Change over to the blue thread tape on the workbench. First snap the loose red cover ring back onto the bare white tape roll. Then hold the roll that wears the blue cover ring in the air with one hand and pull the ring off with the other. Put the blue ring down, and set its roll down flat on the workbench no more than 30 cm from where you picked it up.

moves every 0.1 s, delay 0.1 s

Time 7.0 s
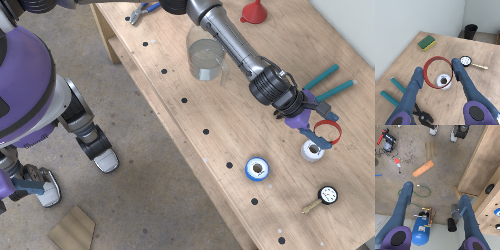C568 R415686284500600500585500553100e341648258 L592708332578556471465500406061e499669409

Le502486498
Le500487500
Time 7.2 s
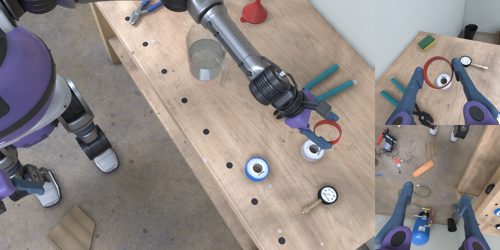C568 R415686284500600500585500553100e341648258 L592708332578556471465500406061e499667409

Le501487498
L500500500e501486498
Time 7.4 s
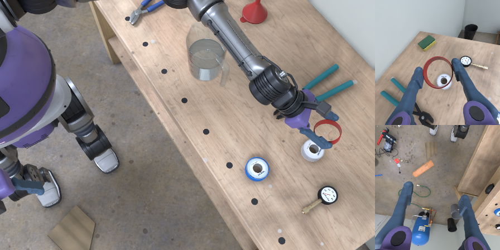C568 R415686284500600500585500553100e341648258 L592708332577556471465500406061e499664409

Re500501500 Le500487497
Le500489496
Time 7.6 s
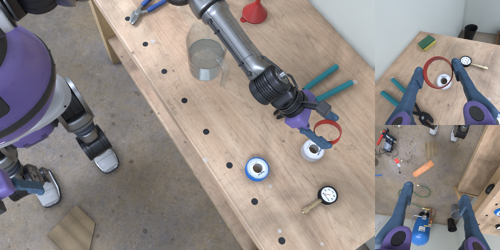C568 R415686284500600500585500553100e341648258 L592708332577556471465500406061e499660408

hold
hold
